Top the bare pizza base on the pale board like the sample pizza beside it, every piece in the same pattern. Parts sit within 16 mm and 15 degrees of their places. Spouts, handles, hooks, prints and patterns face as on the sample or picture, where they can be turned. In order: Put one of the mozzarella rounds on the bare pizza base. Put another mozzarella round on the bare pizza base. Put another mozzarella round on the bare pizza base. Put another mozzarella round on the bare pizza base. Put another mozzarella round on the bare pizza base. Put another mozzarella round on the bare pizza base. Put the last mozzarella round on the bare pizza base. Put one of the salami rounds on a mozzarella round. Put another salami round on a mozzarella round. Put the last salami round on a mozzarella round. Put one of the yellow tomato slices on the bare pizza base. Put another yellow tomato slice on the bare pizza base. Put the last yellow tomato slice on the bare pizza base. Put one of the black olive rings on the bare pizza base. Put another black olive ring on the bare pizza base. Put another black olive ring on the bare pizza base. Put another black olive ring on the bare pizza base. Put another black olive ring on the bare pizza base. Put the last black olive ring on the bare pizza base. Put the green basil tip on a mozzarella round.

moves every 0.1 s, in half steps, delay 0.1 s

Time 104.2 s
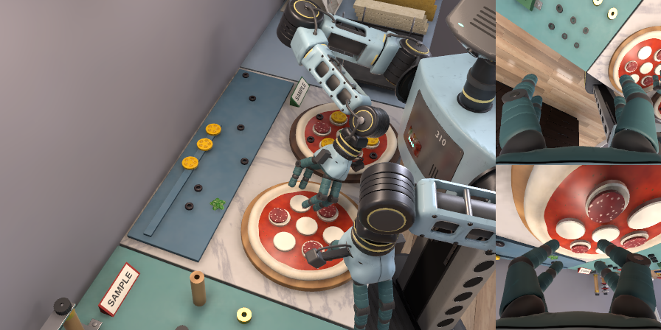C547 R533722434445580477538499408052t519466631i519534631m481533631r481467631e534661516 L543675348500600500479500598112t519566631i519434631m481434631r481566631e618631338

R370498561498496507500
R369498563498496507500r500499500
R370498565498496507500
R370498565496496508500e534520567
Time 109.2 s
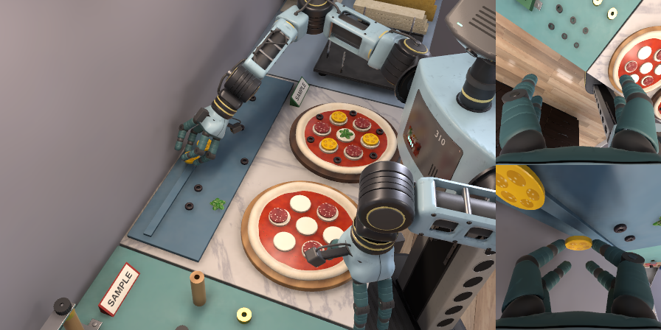C547 R467724467439572467547500412034t519476631i519526631m481519630r481481630e546671545 L543675348500600500479500598112t519566631i519434631m481434631r481566631e618631338

R570484429500502500500
R582492415
R591496406
R595500402e467482443
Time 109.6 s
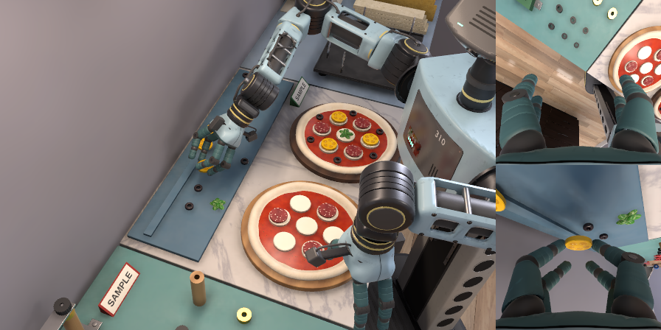C547 R477722455439572468546500411034t519476631i519526631m481519630r481481630e544670542 L543675348500600500479500598112t519566631i519434631m481434631r481566631e618631338

R597498402e464482434
R597498402500502500500
R597498402
R597500402
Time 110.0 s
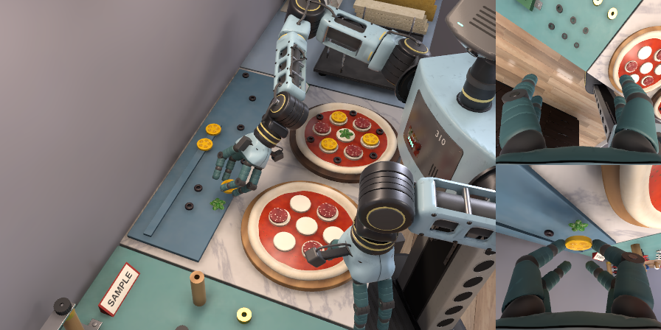C547 R493721439438572468546500411034t519476631i519526631m481519630r481481630e539667533 L543675348500600500479500598112t519566631i519434631m481434631r481566631e618631338

R597498402
R597500402498500501500e475490388
R593498405
R586500414
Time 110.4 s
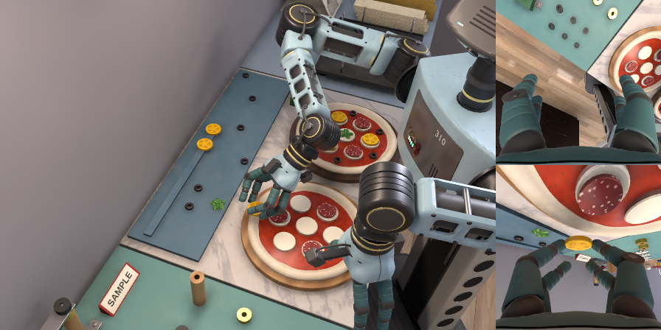C547 R508722423438572469545500411034t519476631i519526631m481519630r481481630e533666516 L543675348500600500479500598112t519566631i519434631m481434631r481566631e618631338

R574502428500502500500
R558506444
R540516462
R524524477
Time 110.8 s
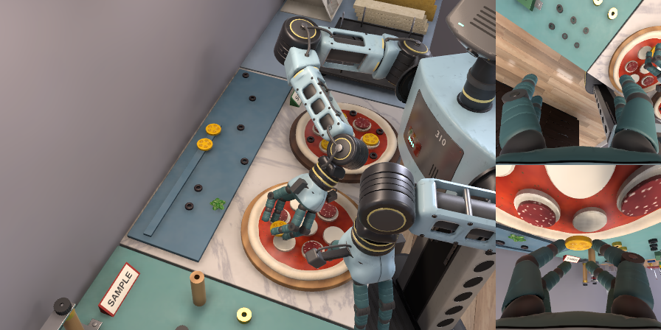C547 R519722411437572470544500410034t519476631i519526631m481519630r481481630e531665500 L543675347500600500479500598112t519566631i519434631m481434631r481566631e618631338

R513528489
R506526498
R504520501
hold
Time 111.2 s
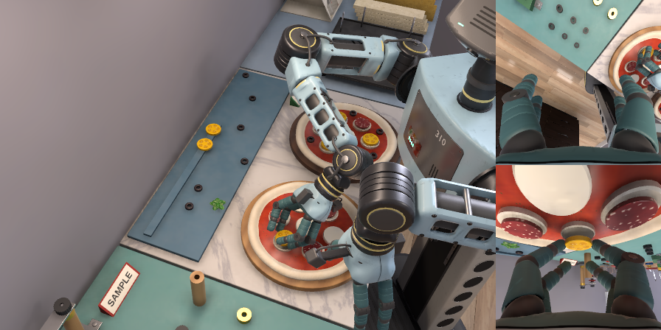C547 R521727408438572470544500410034t519476631i519526631m481519630r481481630e531668495 L543675348500600500479500598112t519566631i519434631m481434631r481566631e618631338

hold
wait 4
R499498504
hold
hold
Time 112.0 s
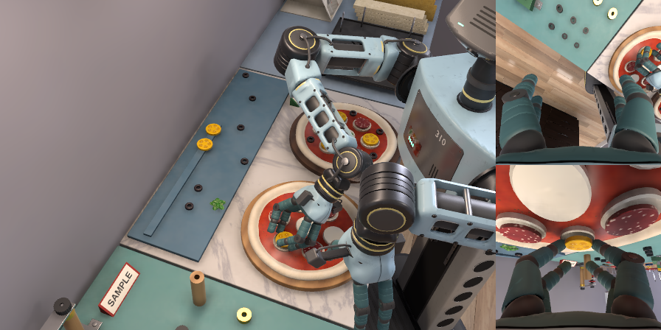C547 R522728408438572469544500410034t519476631i519526631m481519630r481481630e531668495 L543675347500600500479500598112t519566631i519434631m481434631r481566631e618631338

hold
hold
R501492504t500502500i500497500
R501484504t500499500i500499500
R501474504t500498500i500502500m500502500r500498500
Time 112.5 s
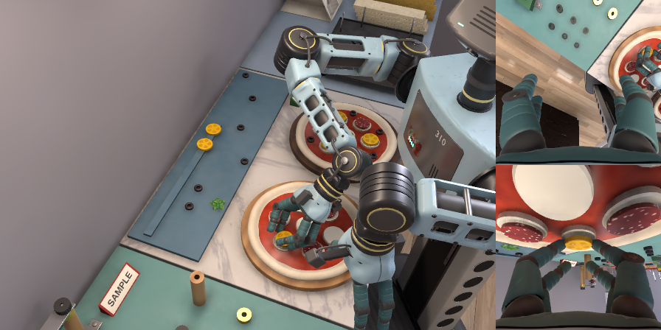C547 R521727409438572469544500410034t519475631i519526631m481519630r481481630e531668495 L543675347500600500479500598112t519566631i519434631m481434631r481566631e618631338

R500470506t500496500i500504500m500505500r500495500e503480510
R491472518t500491500i500510500m500512501r500488501
R478476536501500497500t500493500i500508500m500512501r500488501
R461486563503502495500i500504500
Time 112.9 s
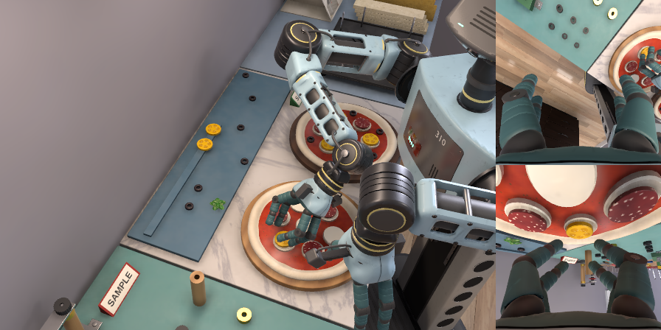C547 R521723410438572469544500410047t519469631i519532631m481526630r481474631e532666497 L543675347500600500479500598112t519566631i519434631m481434631r481566631e618631338

R446492587m500505500r500495500
R435498605503502495500i500499500m500503500r500497500
R428500616503502495500e521504625
R426500623502504493500e532504626
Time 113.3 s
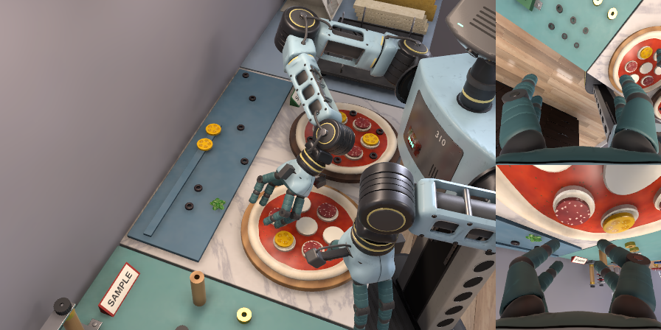C547 R512722423440574471544500410051t519466631i519534631m481533631r481467631e532665511 L543675348500600500479500598112t519566631i519434631m481434631r481566631e618631338

R424500623503504495500
R423498626503504495500
R422500624504502494500
R422500624504502494500
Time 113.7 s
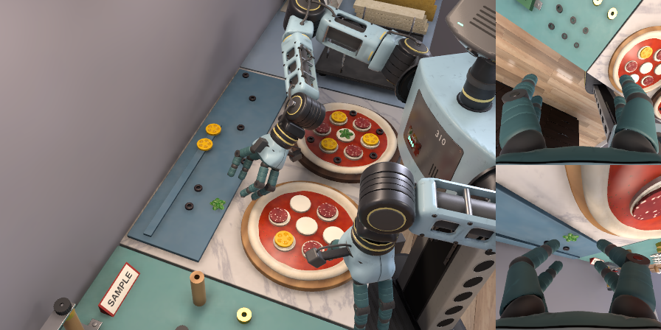C547 R499722443442576472542499409051t519466631i519534631m481533631r481467631e538666531 L543675348500600500479500598112t519566631i519434631m481434631r481566631e618631338

R424500623504502494500
R424500623503504495500
R424500623503504495500e551510559
R428506617503504495500
